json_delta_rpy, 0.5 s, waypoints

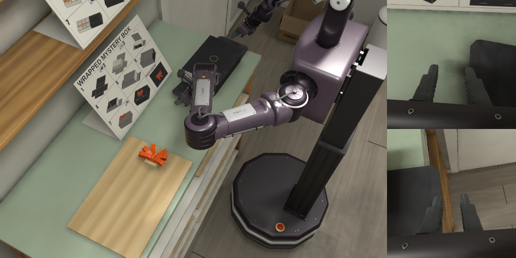R 498 -288 933, 57 1 -82, -1 -100 -2, 23. L 505 190 951, 58 0 -82, -1 -100 0, 36. Base. Camera -48 1029 2192, 29 -49 -82, -86 -51 0

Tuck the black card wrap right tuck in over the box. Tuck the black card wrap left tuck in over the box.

{"right": {"position": {"x": -0.8, "y": -14.4, "z": -4.0}, "rotation": {"roll": -0.2, "pitch": 0.2, "yaw": -0.1}}, "left": {"position": {"x": 0.1, "y": 11.7, "z": -16.0}, "rotation": {"roll": -0.1, "pitch": -0.1, "yaw": -0.1}}, "base": {"forward": 0.4, "left": -0.5, "turn_left": 0.0}}
